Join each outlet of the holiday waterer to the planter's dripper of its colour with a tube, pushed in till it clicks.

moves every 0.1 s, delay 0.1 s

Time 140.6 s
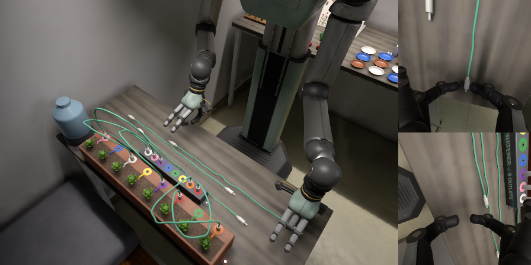C549 R493701430482594471428468438018t500482629i523602629m500517630r477602629e508657536 L575704333489598486561518577018t500519629i523397629m500483630r477397629e602656429

R503516503515490495500
R499516500515491493500
R499517500514494492500
R500516500512497492500
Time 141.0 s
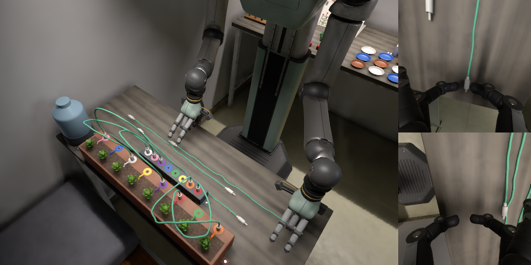C549 R494709431495600494437492423018t500482629i523602629m500517630r477602629e518659522 L575704332489598486561518577018t500519629i523397629m500483630r477397629e602656429

R503513504509499493500
R507509509506500495500
R512505517
R515502521501500500500r500498503
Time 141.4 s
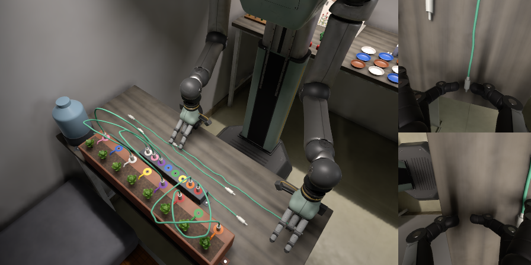C549 R497713434502600502438503422018t500482629i523604627m500517630r477608623e521659519 L575704332489598486561518577018t500519629i523397629m500483630r477397629e602656429

R510497515498500501500i500498502r500496504
R501491502496500503500i500498503r500495505
R487487485494500504500r500495505
R476487472494500505500i500500501r500497503
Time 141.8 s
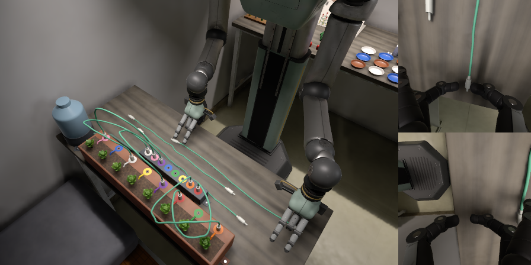C549 R497710435497600497438495422017t500482629i523603629m500517630r477604628e519659524 L575704333489598486561518577018t500519629i523397629m500483630r477397629e602656428

R472491466495500504500r500499501
R473495467496500503500
R481498477497500502500
R488499487498500502500
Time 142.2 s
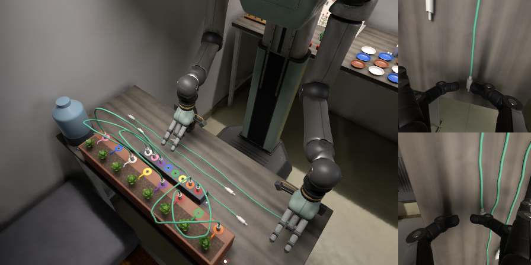C549 R486707421492599491438488422017t500482629i523601631m500517630r477603629e515658513 L575704332489598486561518577018t500519629i523397629m500483630r477397629e602656429

R495500496i500502498
hold
R500500501499500500500
hold
